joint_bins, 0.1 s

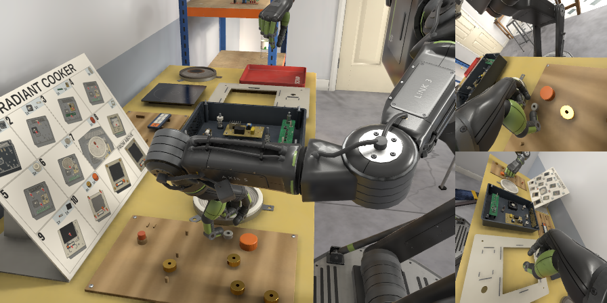R joints 79 88 -74 116 112 -63 -35, 383 -322 196, 1 1 -100, 53 85 1, 6, tips 15 32 125, 16 61 125, 6 43 74, -10 41 66, -22 39 59. L joints 43 54 -44 72 98 -104 -115, 407 368 12, 0 0 -100, 58 81 0, 15, tips 17 -25 107, 17 -68 107, 6 -44 74, -10 -41 66, -22 -39 59. Torso joints 353. Base. Camera 293 965 506, 16 -87 -47, -98 -18 0

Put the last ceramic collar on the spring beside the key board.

128 128 128 128 128 128 128 16 128 128 128 128 128 128 128 128 128 128 128 128 128 128 128 128 127 128 125 127 129 125 43 128 128 128 128 128 128 128 128 128 128 128 128 128 128 128 128 128 128 128
